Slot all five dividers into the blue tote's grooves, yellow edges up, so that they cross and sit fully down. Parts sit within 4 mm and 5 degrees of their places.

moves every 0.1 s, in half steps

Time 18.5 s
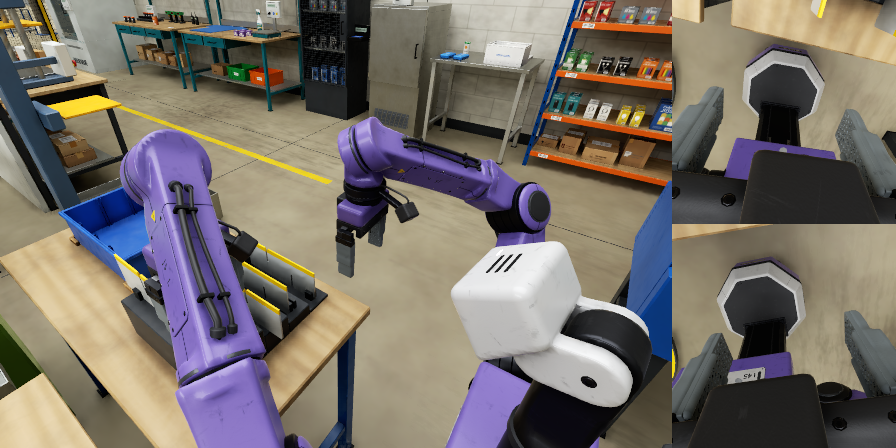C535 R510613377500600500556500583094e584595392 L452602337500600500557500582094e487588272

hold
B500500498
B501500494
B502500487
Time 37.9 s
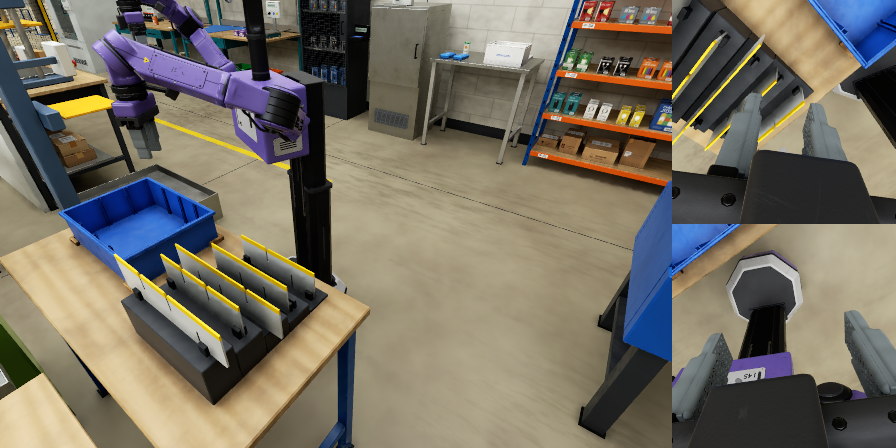C535 R337560572500600500446500584094e352542646 L387593447500600500507500600036e465568454

L553574415499528498500e544568480
L553576415500528500500e545562486
L553576415500528500500e543558492
L553576415500528500500
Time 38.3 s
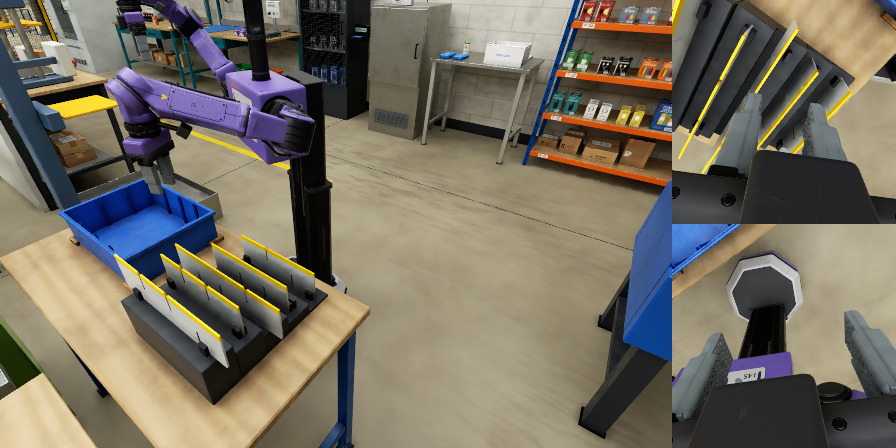C535 R337560572500600500446500584094e352542646 L396606433500600501523499597036e473581451

L553576415497528499500
L553576415497528499500
L551578415497528499500
L552580417500526500500
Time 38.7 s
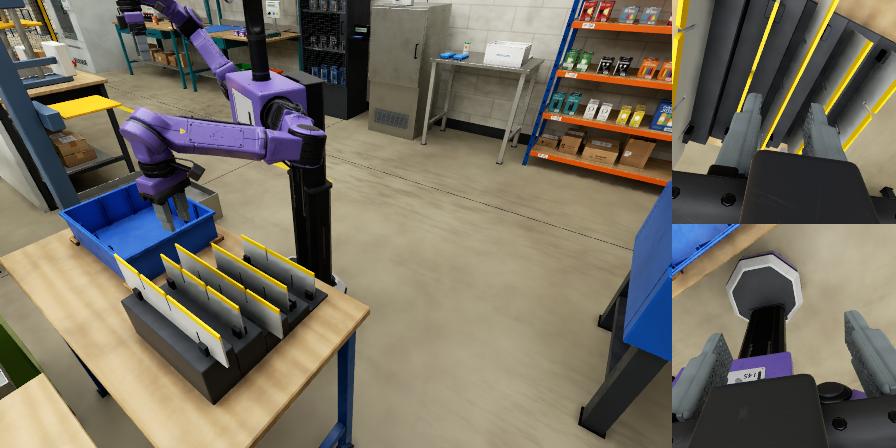C535 R337560572500600500446500584094e352542646 L407622414500600500543500590036e480588451

L550578418500526500500
L544572428500524500500
L537564441498520501500
L525548460498514501500
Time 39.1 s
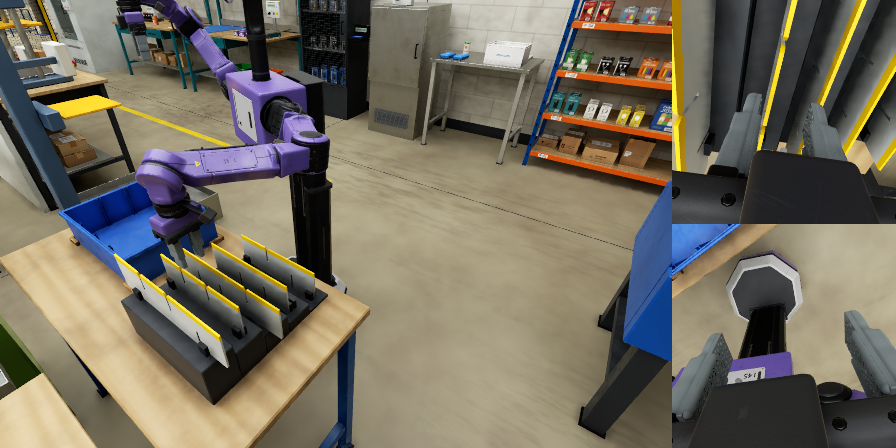C535 R337560572500600500446500584094e352542646 L416636401500600501556499583036e482592451

L514532475498508501500
L505516488
hold
hold
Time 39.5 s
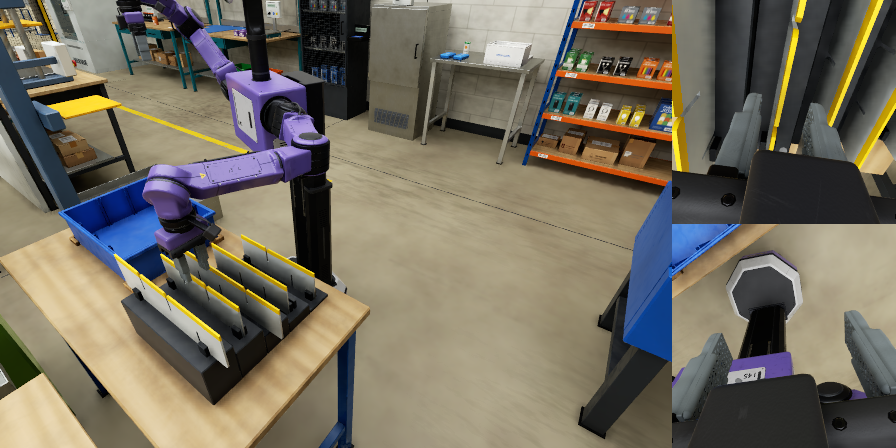C535 R337560572500600500446500584094e352542646 L418641397500600500559500581036e482593451

hold
hold
L497514499
L495530498500502500500
L493542499
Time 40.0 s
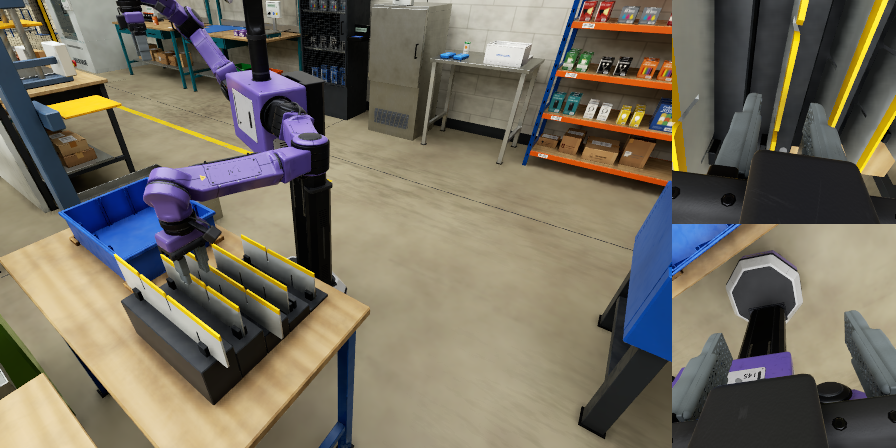C535 R337560572500600500446500584094e352542646 L418643397500600500559500580036e482593451

L496542500
L498532501
L500520500
L500510500
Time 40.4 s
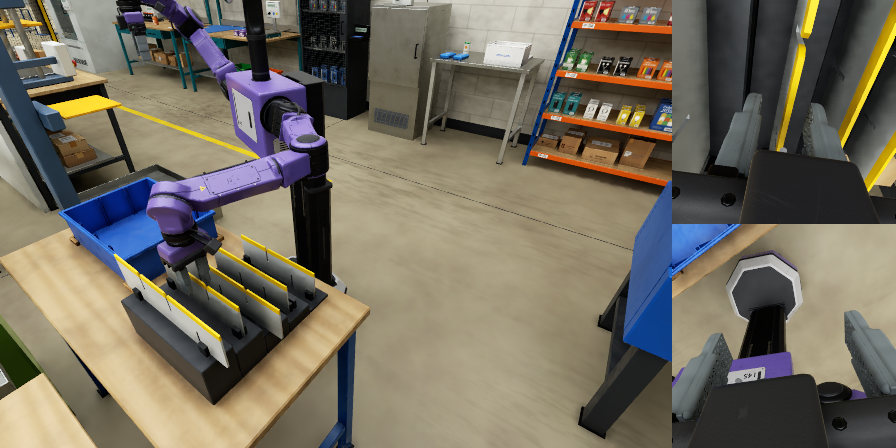C535 R337560572500600500446500584094e352542646 L417650397500600500560500580036e481594451

hold
hold
hold
L501500502500500500464
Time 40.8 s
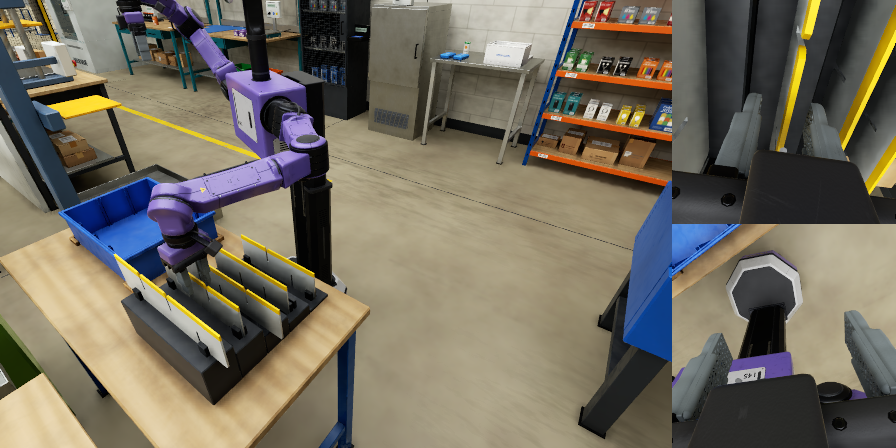C535 R337560572500600500446500584094e352542646 L417650397500600500560500580036e481594451

hold
hold
hold
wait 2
L500488500
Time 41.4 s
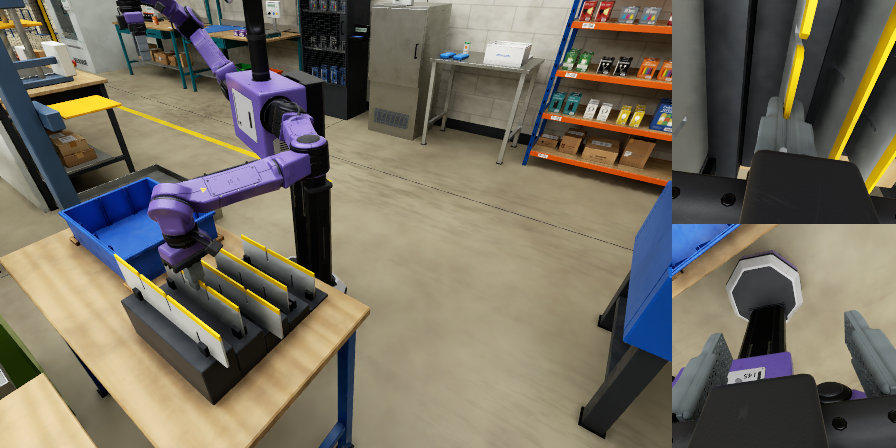C535 R337560572500600500446500584094e352542646 L417650397500600500560500580003e481594451

L498474501
L496448502
L495426507500504500500
L487410518500510500500
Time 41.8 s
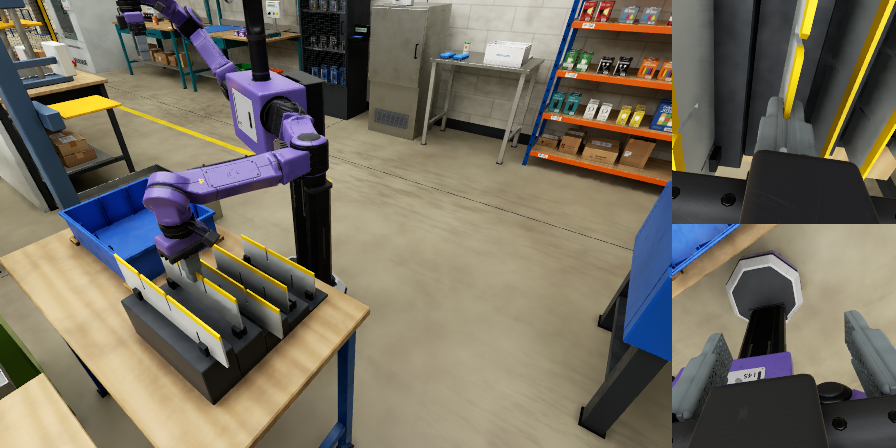C535 R337560572500600500446500584094e352542646 L417644397500600500560500580003e481593451

L476404532500518500500
L462412549500526500500e485488497
L453428562500534500500e486486498
L445448573498540501500e482490496
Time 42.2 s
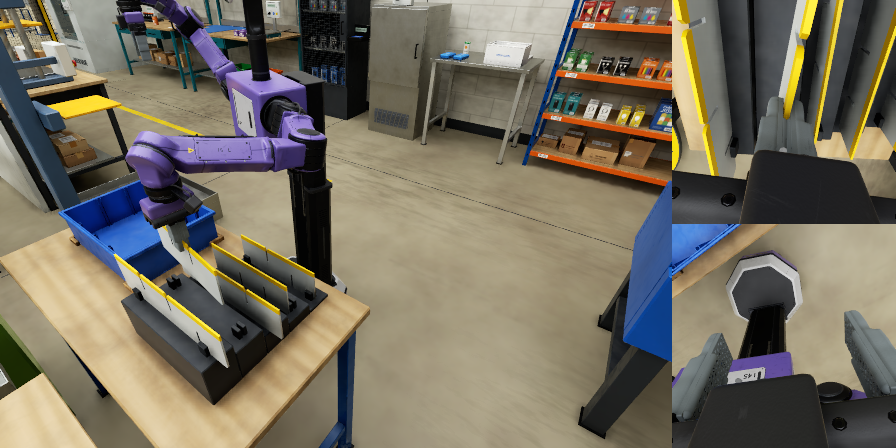C535 R337560572500600500446500584094e352542646 L411626405500600500572500570003e479590451

L442458579498542501500
L441466582498542501500
L441470582498544501500
L440472580498544501500
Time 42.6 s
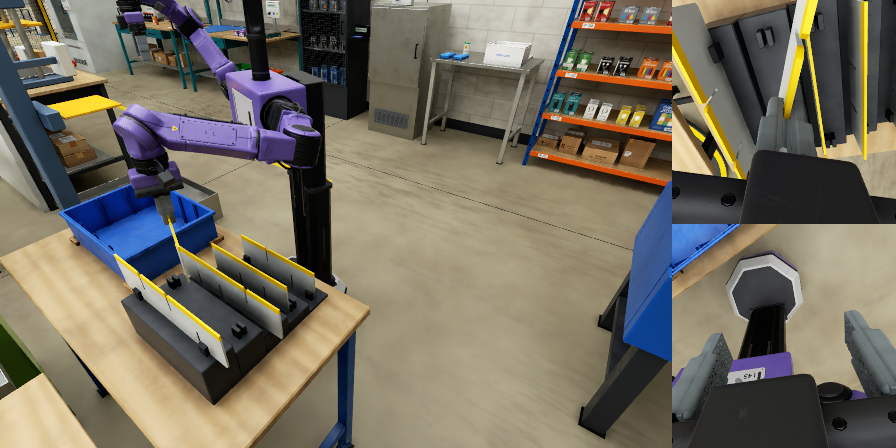C535 R337560572500600500446500584094e352542646 L399619420499600498588502547003e475587450

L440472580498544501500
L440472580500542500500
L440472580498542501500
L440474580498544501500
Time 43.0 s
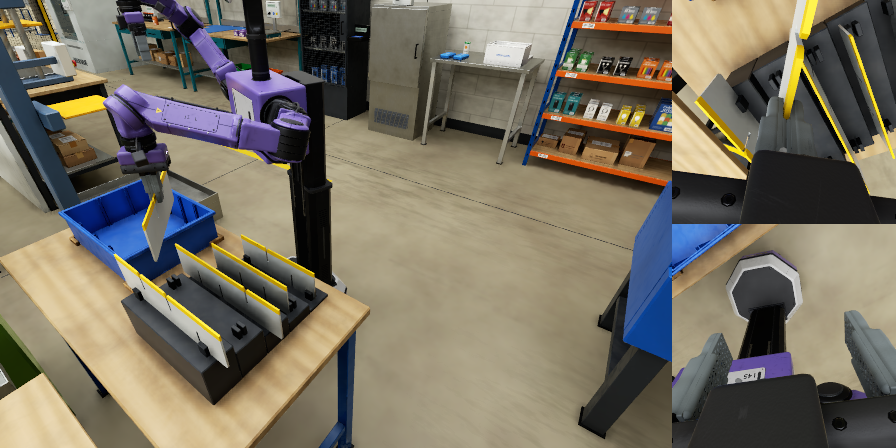C535 R337560572500600500446500584094e352542646 L388614435498600497598502520003e468583450

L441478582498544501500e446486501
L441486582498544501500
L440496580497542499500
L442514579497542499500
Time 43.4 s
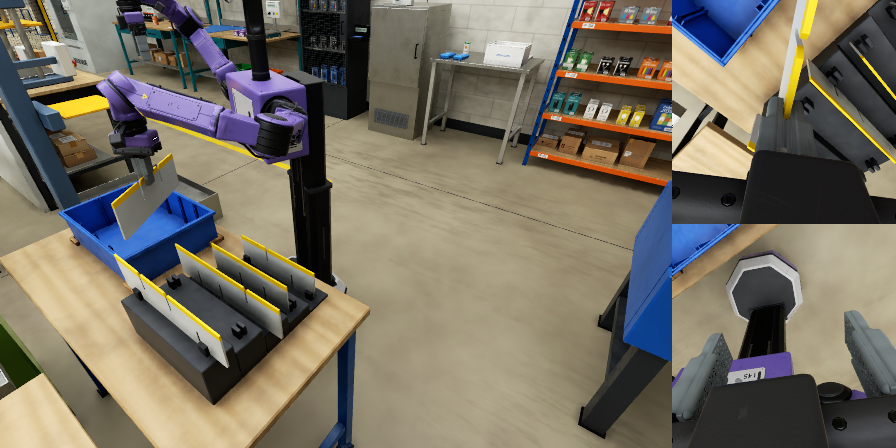C535 R337560572500600500446500584094e352542646 L376611450497600496600502491003e458580450

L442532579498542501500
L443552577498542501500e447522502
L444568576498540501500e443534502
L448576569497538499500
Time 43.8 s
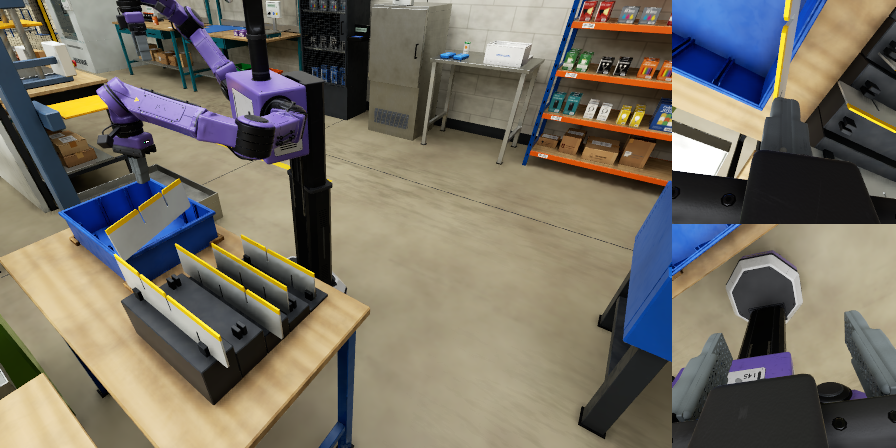C535 R337560572500600500446500584094e352542646 L365620465497600495594501465000e447583451

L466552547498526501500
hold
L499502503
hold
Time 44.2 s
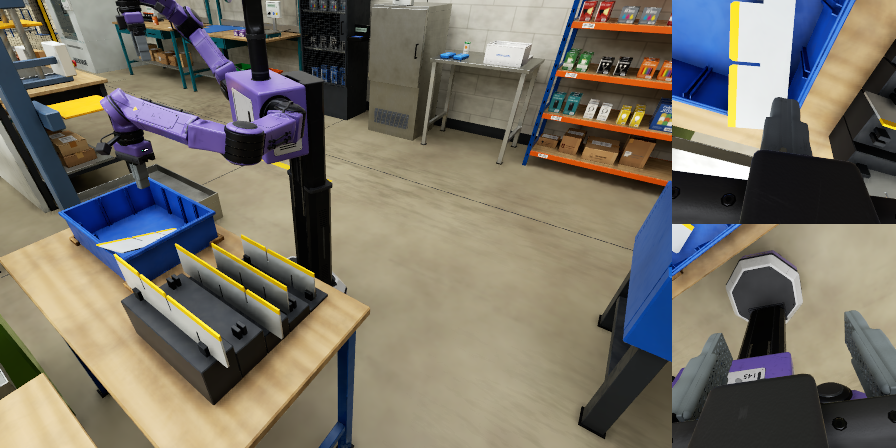C535 R336560572500600500446500584094e352542646 L361626471496600495589501454000e442586451

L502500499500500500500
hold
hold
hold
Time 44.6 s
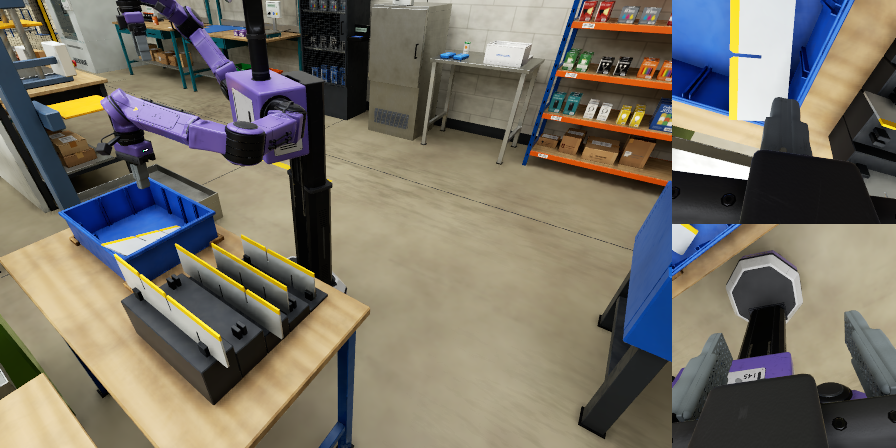C535 R336560572500600500446500584094e352542646 L361626471496600495589501454000e442586451

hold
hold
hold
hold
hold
